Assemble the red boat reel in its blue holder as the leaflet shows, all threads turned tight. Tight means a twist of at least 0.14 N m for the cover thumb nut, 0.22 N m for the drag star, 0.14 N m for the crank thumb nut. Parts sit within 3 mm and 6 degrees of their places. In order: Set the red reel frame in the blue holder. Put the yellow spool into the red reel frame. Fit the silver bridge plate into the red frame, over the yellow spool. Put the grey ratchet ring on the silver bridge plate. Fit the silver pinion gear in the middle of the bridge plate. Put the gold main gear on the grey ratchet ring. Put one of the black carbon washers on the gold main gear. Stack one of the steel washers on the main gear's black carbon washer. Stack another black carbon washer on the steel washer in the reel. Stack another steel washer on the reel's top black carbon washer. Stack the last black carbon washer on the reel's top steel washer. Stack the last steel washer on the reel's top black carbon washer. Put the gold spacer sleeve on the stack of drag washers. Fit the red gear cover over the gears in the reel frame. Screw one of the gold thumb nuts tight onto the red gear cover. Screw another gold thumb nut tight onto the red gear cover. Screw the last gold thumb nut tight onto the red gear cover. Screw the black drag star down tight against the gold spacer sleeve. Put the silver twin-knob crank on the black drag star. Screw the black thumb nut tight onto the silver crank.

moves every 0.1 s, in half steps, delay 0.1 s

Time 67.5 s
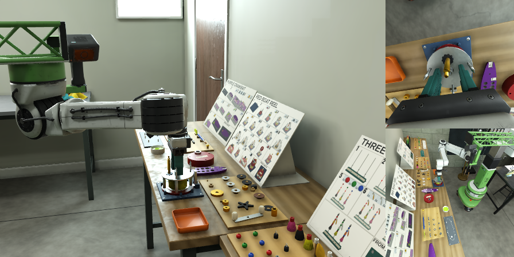C516 R486618547500600500477500597042e482545462

R500448500
R500422500e491450498
R503410500e489442498
R517426494500498500500e488456495
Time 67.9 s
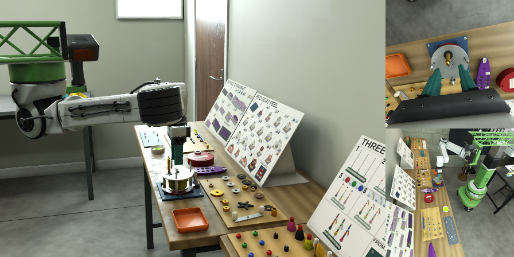C516 R486603547500600500477500597042e480536462

R536458487500496500500e491480489
R565496476500494500500e495508485
R586526468500494500500e499528486
R596552463500492500500e504544490
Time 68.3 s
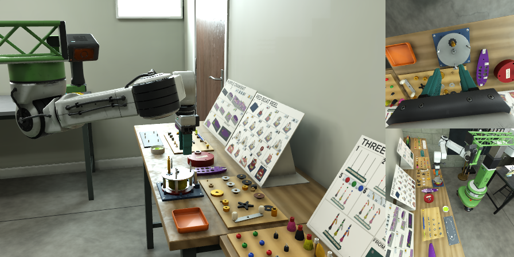C516 R496599544500600500474500596042e479534460

R593566466500492500500e505546494
R585580469500494500500
R572586474499494499500
R550576481
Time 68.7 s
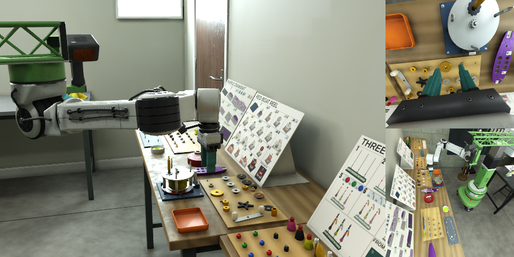C516 R516616536499600500469500595042e481547459

R528560490500496497500
R511540497
R504524498501500499500
R501510501
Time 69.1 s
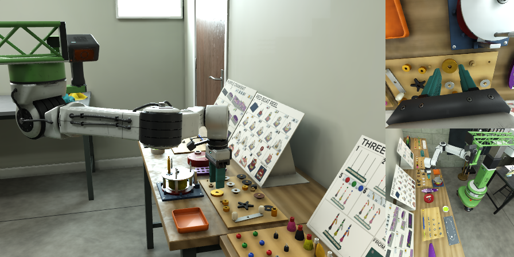C516 R520625535500600500467500594042e481553459

R500504500
hold
hold
hold
R500498500500500500509
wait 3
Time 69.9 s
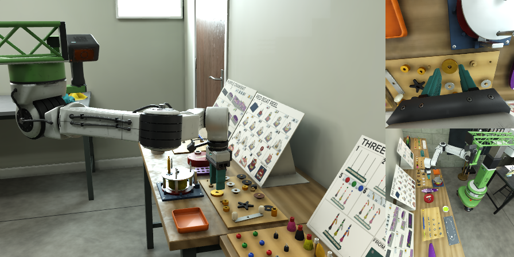C516 R520625535500600500467500595042e481553459

hold
hold
R499510499e500496500
R499526499
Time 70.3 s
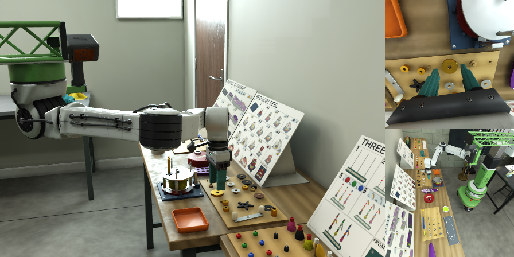C516 R520626535500600500467500595051e481553459

R500534500
R499532501
R500520500
R500508500
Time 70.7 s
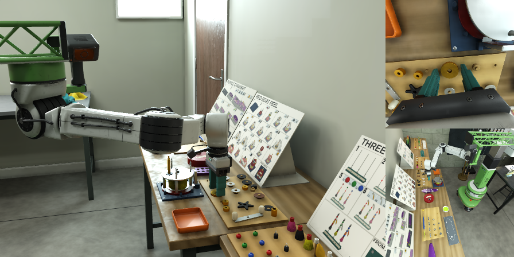C516 R520632535500600500467500595051e481556459

hold
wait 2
R500500500500500500460
R500500500500500500460
R500500500500500500460
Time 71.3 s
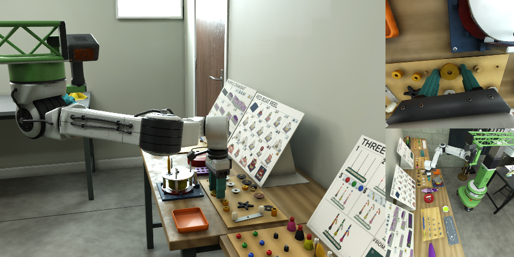C516 R520633535500600500467500595049e481557460

R499498499500500500460
R499498499500500500460
R500498500500500500490
R500494500500500500490
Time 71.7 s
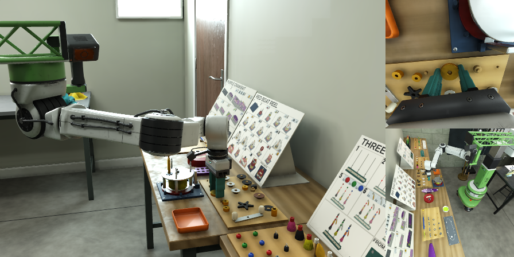C516 R520633535500600500467500595041e481557459

R500472500500500500490
R497446500
R482416505500498500500e495448493
R464400510e492434490
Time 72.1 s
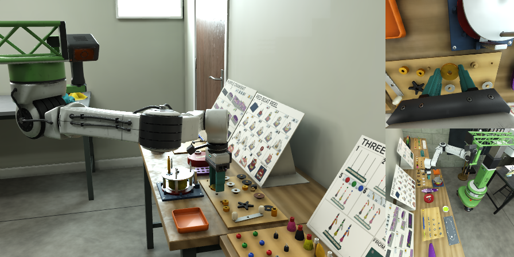C516 R519623535500600501467500594041e481551458

R441398517500496500500e491436492
R423408522499494501500e490440493
R406424525499494501500e490448496
R396434527499492501500e492454500
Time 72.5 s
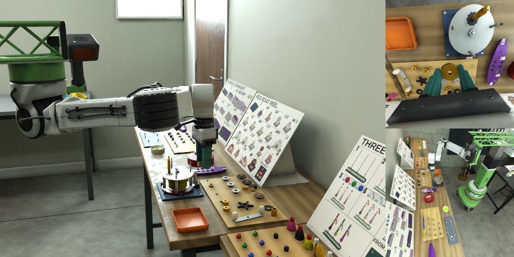C516 R504604539501600500464500593041e479538457

R391450528500492503500e495462506
R392468529500492503500
R412492525
R437512518500496500500
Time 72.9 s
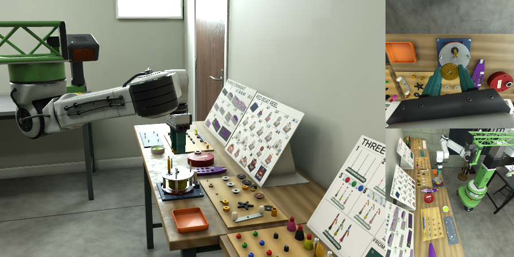C516 R483597545501600500459500591041e479532459

R468520509
R486518503
hold
hold
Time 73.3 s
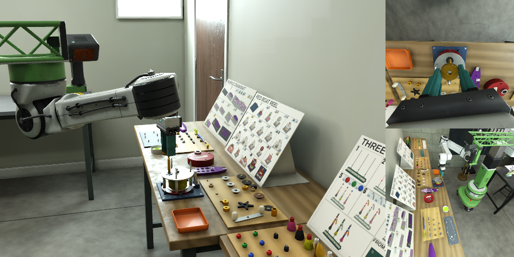C516 R479600546500600500458500591041e479534460

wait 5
R500500500
R501502499
R501504499
R500508500
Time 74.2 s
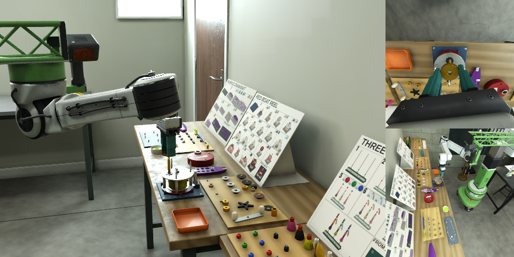C516 R479601546500600500458500591041e479535460

R500510500
R500510500
R500508500
R499510501
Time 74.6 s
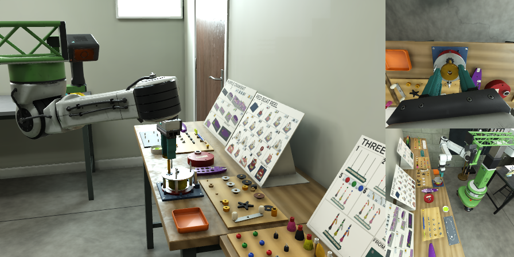C516 R479603546500600500458500591041e480536460

R499510501
R500510500
R500510500
R500510500
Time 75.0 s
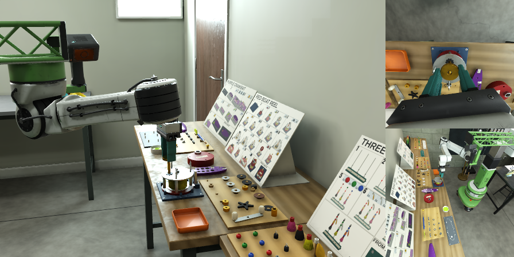C516 R479605546500600500458500591041e480538460

R500508500
hold
hold
hold
R499518499e501506501
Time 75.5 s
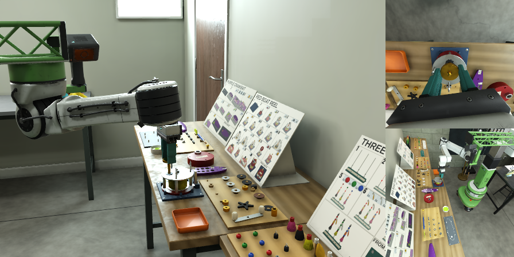C516 R479607546500600500458500591041e480538460

R499538499e504520501
R500548500e506528503
R500544500e504526501
R500530500
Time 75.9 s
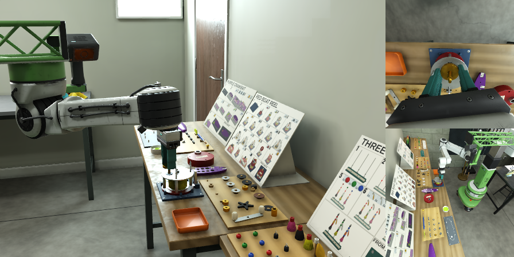C516 R479613546500600500458500591041e481542461

R499518499
hold
R500502500
hold
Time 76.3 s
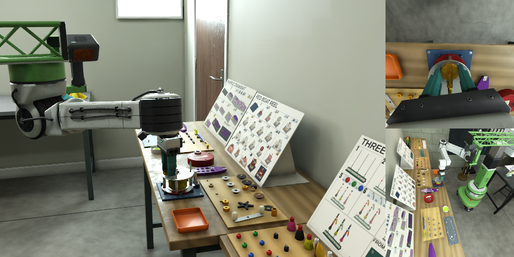C516 R479618546500600500458500591041e482545461

hold
R500500500500500500510
R500500500500500500508
hold
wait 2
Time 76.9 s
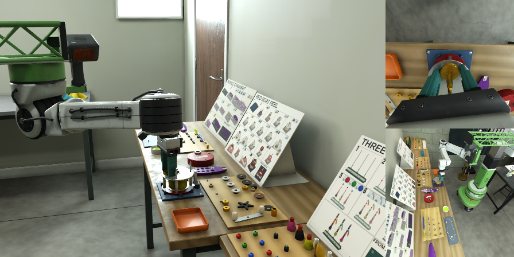C516 R479618546500600500458500591051e482545461

hold
hold
R500498500
R500492500
R500472500
